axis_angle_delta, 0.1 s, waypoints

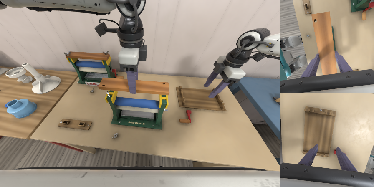R 490 -381 159, 0 0 -100, -99 11 0, 70. L 423 27 266, 0 1 -100, 99 -10 0, 57. Base. Camera 146 0 547, 63 0 -77, 0 -100 0

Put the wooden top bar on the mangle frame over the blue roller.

right position: -0.1 0.1 0.0; rotation: 0.99 -0.12 -0.10 0.2
left position: -0.8 -0.9 0.1; rotation: -0.79 0.61 -0.05 0.4; gripper: 4.7
base: -0.1 0.0 0.0
